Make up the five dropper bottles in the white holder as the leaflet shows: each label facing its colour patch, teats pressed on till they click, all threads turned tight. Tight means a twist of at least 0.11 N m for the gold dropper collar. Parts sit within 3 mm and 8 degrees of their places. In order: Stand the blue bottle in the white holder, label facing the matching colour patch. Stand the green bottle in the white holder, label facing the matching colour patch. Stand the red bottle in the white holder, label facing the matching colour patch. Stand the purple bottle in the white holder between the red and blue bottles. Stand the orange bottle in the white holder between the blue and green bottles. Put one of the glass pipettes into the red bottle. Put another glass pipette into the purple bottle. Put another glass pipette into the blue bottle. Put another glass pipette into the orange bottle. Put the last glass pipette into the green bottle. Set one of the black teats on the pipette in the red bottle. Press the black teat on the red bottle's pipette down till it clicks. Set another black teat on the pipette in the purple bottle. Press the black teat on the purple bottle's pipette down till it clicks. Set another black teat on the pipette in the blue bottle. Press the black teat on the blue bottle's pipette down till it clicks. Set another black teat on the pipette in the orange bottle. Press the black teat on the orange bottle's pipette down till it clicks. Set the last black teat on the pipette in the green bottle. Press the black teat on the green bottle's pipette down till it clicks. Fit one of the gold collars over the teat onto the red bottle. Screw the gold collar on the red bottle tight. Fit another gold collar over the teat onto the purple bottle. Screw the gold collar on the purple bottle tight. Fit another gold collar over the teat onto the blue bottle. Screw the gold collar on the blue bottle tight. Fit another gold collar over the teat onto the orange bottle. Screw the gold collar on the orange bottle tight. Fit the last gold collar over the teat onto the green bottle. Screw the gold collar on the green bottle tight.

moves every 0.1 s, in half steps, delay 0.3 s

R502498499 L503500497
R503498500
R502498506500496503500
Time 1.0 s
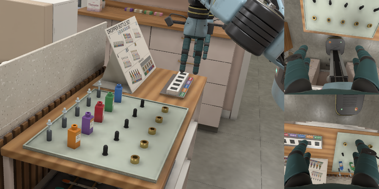C522 R568588597500600500483500401112t519434631i519566631m481566631r481434631e638522627 L545573505500600500517500599112t519566631i519434631m481434631r481566631e563530431

R505498517501488504500e515508505 L502498499
R505500533502478509500e526514509 L502498499
R508502549502468511500e539524514
R510504557502456514500e547536520
R512510562503444516500e551548522
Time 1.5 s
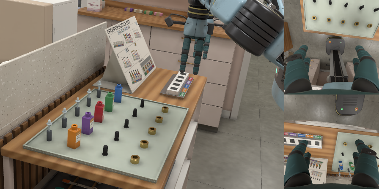C522 R568587599499600500487500401112t519434631i519566631m481566631r481434631e640524628 L545573505500600500517500599112t519566631i519434631m481434631r481566631e563530431

R509518559505432517500
R505526551509418519500
R498534537511406522500e534586526
R489542518515392524500e517594525
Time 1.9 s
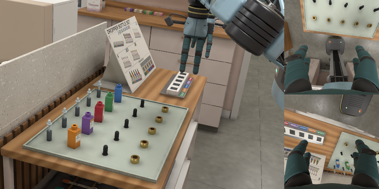C522 R569588608491600499512500401112t519434631i519566631m481566631r481434631e649531632 L545573505500600500517500599112t519566631i519434631m481434631r481566631e563530431

R475544496521380524500e497604527
R461544473527368524500e477602525
R448538453535358525500e452592521
R439530434542354527500e435580514
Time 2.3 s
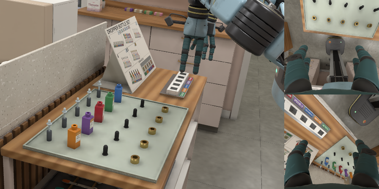C522 R568594615480598496560509420112t519434631i519566631m481566631r481434631e653545636 L545573505500600500517500599112t519566631i519434631m481434631r481566631e563530431

R436518423549352526500e423562509 Le500500503
R433508418555356526500e416544504
R436496418562360525500e412520500 Le500496503
R441490421566368524500e414502496
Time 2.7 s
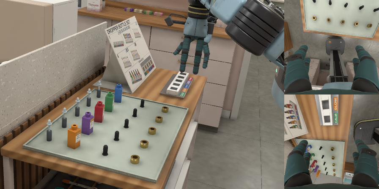C522 R559600608470595494595529488112t519434631i519566631m481566631r481434631e645559639 L545573505500600500517500599112t519566631i519434631m481434631r481566631e563530431

R449484430567380521500e423488491 Le501498502
R459482441564394518500e433480490 Le503498500
R468480451557412514500e443476489 Le498506501
R474482464549430510500e453476488
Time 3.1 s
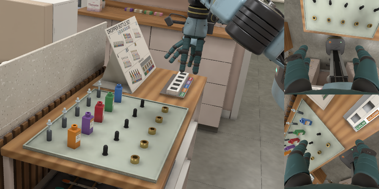C522 R550601597462593498575532558112t519434631i519566631m481566631r481434631e634562639 L545573505500600500517500599112t519566631i519434631m481434631r481566631e563529431

R482486476538448507500e469478492
R488490484525468504500
R495494491514482504500
hold
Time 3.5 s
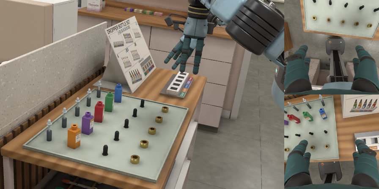C522 R543597588453588506527508596112t519434631i519566631m481566631r481434631e623557637 L545573505500600500517500599112t519566631i519434631m481434631r481566631e563529431

R503498497501498502500
hold
R502498499
R502498499
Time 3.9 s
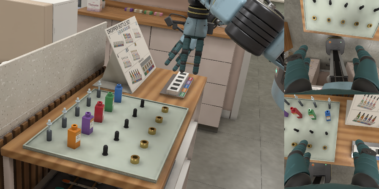C522 R541597587451587508516500599112t519434631i519566631m481566631r481434631e622557636 L545573505500600500517500599112t519566631i519434631m481434631r481566631e563530431

hold
hold
R505498496
R505496496
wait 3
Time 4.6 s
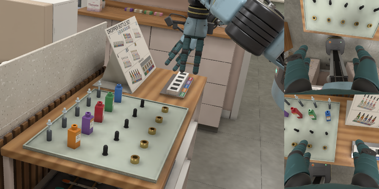C522 R542597587451587508517500599112t519434631i519566631m481566631r481434631e622557636 L545573505500600500517500599112t519566631i519434631m481434631r481566631e563530431

B501501501
B505508510
B513520525
B521532541
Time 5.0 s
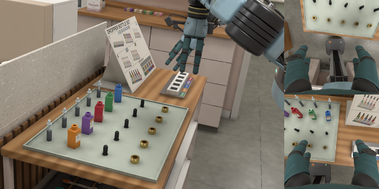C522 R542596587451587508517500599112t519434631i519566631m481566631r481434631e622556636 L545573505500600500517500599112t519566631i519434631m481434631r481566631e563530431

B526541552
B527544555
B526541551
B521532541
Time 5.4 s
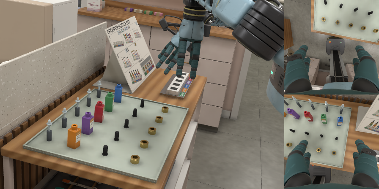C522 R524596563450587502505500600112t519434631i519566631m481566631r481434631e597556621 L536573482500600500505500600112t519566631i519434631m481434631r481566631e563530410

B512519525
hold
hold
hold
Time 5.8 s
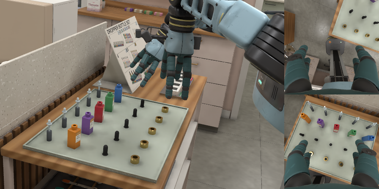C522 R506596533451587497493499600112t519434631i519566631m481566631r481434631e574556602 L528573454500600501493499600112t519566631i519434631m481434631r481566631e564530388

hold
hold
hold
hold
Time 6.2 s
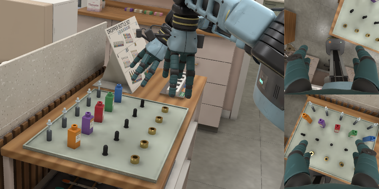C522 R508596536450587496493500600112t519434631i519566631m481566631r481434631e574556602 L530573457500600500493500600112t519566631i519434631m481434631r481566631e564530389

hold
hold
hold
hold
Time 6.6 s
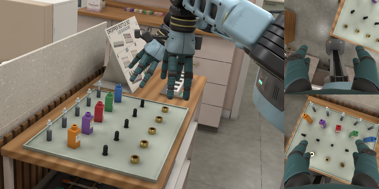C522 R507596534450587497493500600112t519434631i519566631m481566631r481434631e573556602 L529573456500600500493500600112t519566631i519434631m481434631r481566631e564530389

hold
hold
R491508532500502500500t500503500i500497500m500497500r500503500 L512498463
R479520567500504500500t500512500i500488500m500488500r500512500 L519498425
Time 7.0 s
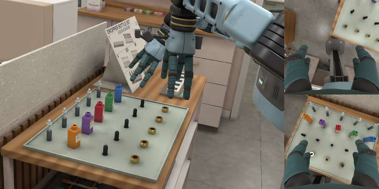C522 R507596535450587497493500600112t519434631i519566631m481566631r481434631e573556602 L529573456500600500493500600112t519566631i519434631m481434631r481566631e564530389

R468530597500506500500t500512500 L527500386
R463534612501506502500t500511500i500489500m500489500r500511500 L533500365
R458538622501508502500t500511499i500489499m500490499r500510499 L535500355
R456540626501508502500t500511500i500489500m500489500r500511500 L535500352e592542417
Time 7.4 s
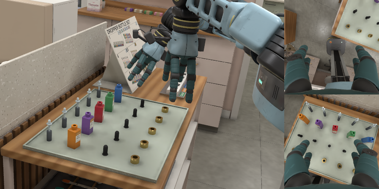C522 R504599543451587497495500600097t519444631i519557632m481557632r481443632e578558604 L531573447500600500493500600112t519566631i519434631m481434631r481566631e569532381

R456540629501508502500t500511500i500489500m500489500r500511500 L534500351e597544426
R457542630501508502500t500512500i500488500m500488500r500512500 L534500351
R457540630501508502500t500512500i500489500m500489500r500511500 L535500349
R459542626501508502500t500512500i500489500m500489500r500511500 L535500349
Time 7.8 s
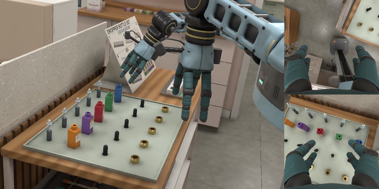C522 R497606563450587499498500600073t519456631i519545631m481546631r481454631e587560607 L536573423499600501493499600112t519566631i519434631m481434631r481566631e584539366

R465554608501508502500t500507500i500488500m500488500r500512500 L535500349
R472564586t500505500i500495500m500494500r500506500 L537500354
R484552554t500504500i500495500m500495500r500505500 L531500374e565530486
Rt500504499i500494499m500494499r500506499 L525500401e552516492
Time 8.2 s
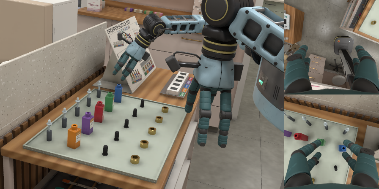C522 R490613583450587501502500600047t519470631i519533631m481533631r481467631e589561608 L541573399499600501493499600112t519566631i519434631m481434631r481566631e599548358

Rt500502500i500498500m500498500r500502500 L519498422e540506497
Rt500506499i500490498m500490498r500510498 L515500447e526500499
Rt500499500i500499500m500499500r500501500 L509500468e516498500
Rt500499500
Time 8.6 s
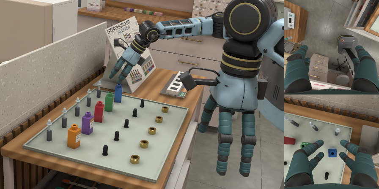C522 R488619590450587502504500600038t519474631i519528631m481528631r481472631e589562608 L544573383500600501493499600112t519566631i519434631m481434631r481566631e607552356

Ri500503501m500503501r500497501
hold
hold
Rm500501500r500499500
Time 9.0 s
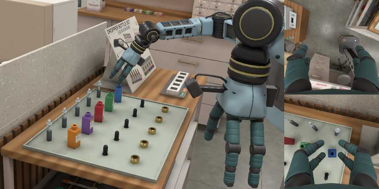C522 R488620590450587502504500600034t519474631i519525631m481525631r481475631e589562608 L546573378500600500493500600112t519566631i519434631m481434631r481566631e611552356

R503506500 L503498500
R501526502
R503546503500498500500
R503558503
R503558503500496500500
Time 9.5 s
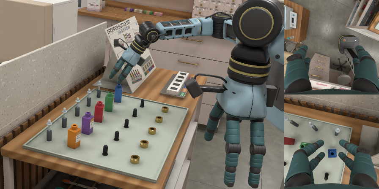C522 R488620590450587502504500600036t519474631i519526631m481526631r481474631e589562608 L546573377500600500493500600112t519566631i519434631m481434631r481566631e611552356

R504540502
hold
R503506500
hold
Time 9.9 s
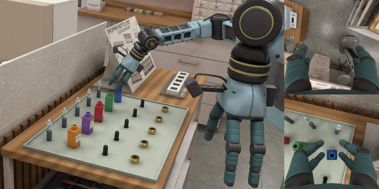C522 R487629590450587501502500600036t519474631i519526631m481527631r481473631e587564608 L546573377500600500493500600112t519566631i519434631m481434631r481566631e611552356

hold
hold
hold
Rm500493500r500507500
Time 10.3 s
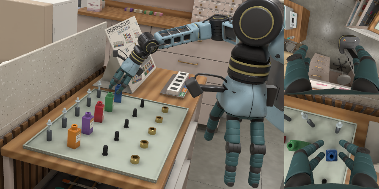C522 R488631590450587501502500600036t519474631i519526631m481527631r481473631e587564608 L546573377500600500493500600112t519566631i519434631m481434631r481566631e611552356

hold
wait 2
Rm500496499r500505499
Rm500494499r500507499
Rm500492498r500509498
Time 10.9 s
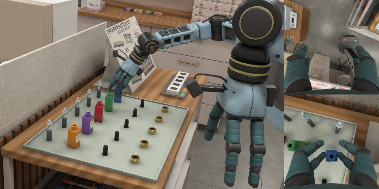C522 R488631590450587501502500600036t519474631i519526631m481521631r481479632e587564608 L546573377500600500493500600112t519566631i519434631m481434631r481566631e611552356

Rm500490497r500510497
Rm500489496r500511496
Rm500488496r500512496
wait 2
R503476500
R503454500
R503436500
R502434499
R502452499
R502472499
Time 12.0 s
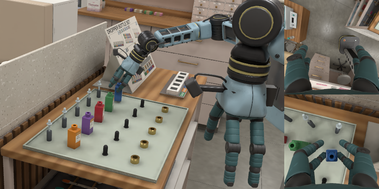C522 R488627590450587501502500600036t519474631i519526631m481521631r481479631e588563608 L546573378500600500493500600112t519566631i519434631m481434631r481566631e611552356

hold
hold
hold
hold
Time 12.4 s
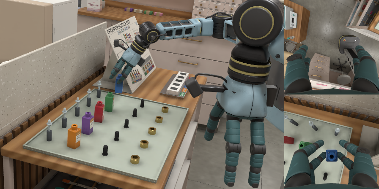C522 R488620590450587501502500600036t519474631i519526631m481521631r481479631e589562608 L546573377500600500493500600112t519566631i519434631m481434631r481566631e611552356

R534490518500504500500
R568480539500506500500
R600472559500508500500
R614470570500510500500e618492511 Le500496500
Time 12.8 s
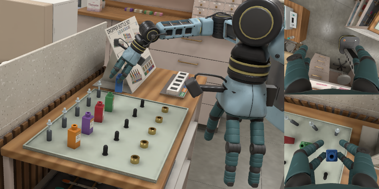C522 R489619591450587501502500600036t519474631i519526631m481521631r481479631e590562608 L546573377500600500493500600112t519566631i519434631m481434631r481566631e611552356

R617472579500510500500e622498502
R614478584499510498500
R607484592499512498500
R604488600499512498500
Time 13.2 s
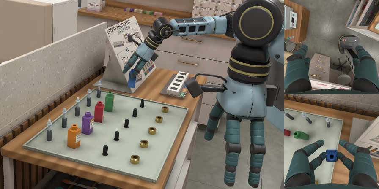C522 R505614601450586504507499600036t519474631i519526631m481521631r481479631e608560610 L546573378500600500493500600112t519566631i519434631m481434631r481566631e611552356

R602490605499512498500
R601492609500512500500e585502476
R599494610500512500500e573508474
R599494610500512500500e563510474
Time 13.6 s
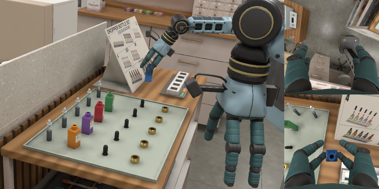C522 R520613614450586506513500599036t519474631i519526631m481521631r481479631e622560609 L546573378500600500493500600112t519566631i519434631m481434631r481566631e611552356

R598496608500512500500e551510476
R598496608502512499500e543510479
R596502607502514499500
R592514602502514499500
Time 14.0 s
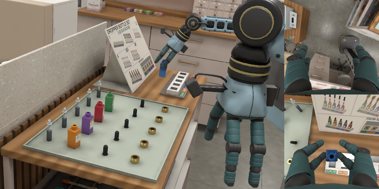C522 R537611634450586510520501598036t519474631i519526631m481521631r481479631e637561604 L546573378500600500493500600112t519566631i519434631m481434631r481566631e611552356

R575544583
R554568559
R532562533
R516538515
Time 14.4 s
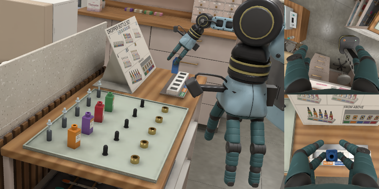C522 R550613649451586513526500597036t519474631i519526631m481521631r481479631e641562601 L546573378500600500493500600112t519566631i519434631m481434631r481566631e611552356

R507514505500502500500
hold
hold
hold
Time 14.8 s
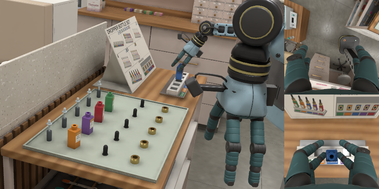C522 R556622655452587514527500596036t519474631i519526631m481521631r481479631e642564601 L546573378500600500493500600112t519566631i519434631m481434631r481566631e611552356

R503500500
R504504502
R505514503e502508499
R504524502e496514501
R503534500
R500538500
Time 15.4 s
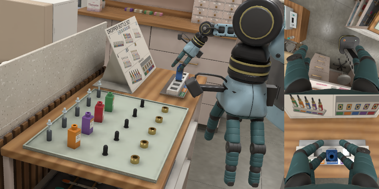C522 R556622656452586514528500596036t519474631i519526631m481521631r481479631e642565601 L546573378500600500493500600112t519566631i519434631m481434631r481566631e611552356

R502530499
R502516499
hold
hold
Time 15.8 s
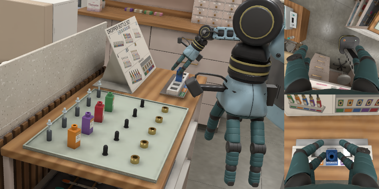C522 R556628656452586514528500596036t519474631i519526631m481521631r481479631e641567601 L546573378500600500493500600112t519566631i519434631m481434631r481566631e611551356

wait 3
Rt500499500m500507500r500493500
Rm500512500r500488500
Rm500512499r500488499
Ri500501500
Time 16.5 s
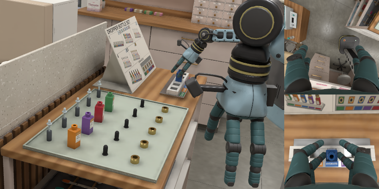C522 R556629656452586514528500596036t519474631i519526631m481521631r481479631e641567601 L546573378500600500493500600112t519566631i519434631m481434631r481566631e611551356

Rm500499500r500500499
Rm500496500r500504500
hold
Rm500497500
